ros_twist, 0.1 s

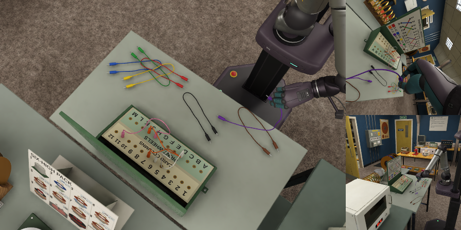R 370 105 1138, 0 -55 -84, 91 -35 24, 0, tips 15 38 124, 16 60 126, 7 45 63, -10 43 56, -22 42 51. Base. Camera 910 75 2192, -25 -20 -95, -61 80 -1

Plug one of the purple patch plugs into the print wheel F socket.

twist: {linear: {x: -0.002, y: 0.023, z: 0.265}, angular: {x: 0.50, y: -0.59, z: -0.56}}
gripper: {position: 0.001}
thumb: {thumb_x: 0.000, thumb_y: 0.000, thumb_z: 0.000}
index: {index_x: 0.000, index_y: 0.000, index_z: 0.000}
middle: {middle_x: 0.000, middle_y: 0.000, middle_z: 0.000}
ring: {ring_x: 0.000, ring_y: 0.000, ring_z: 0.000}
little: {little_x: 0.000, little_y: 0.000, little_z: 0.000}
cmd_vel: {linear: {x: 0.000, y: 0.000}, angular: {z: 0.00}}
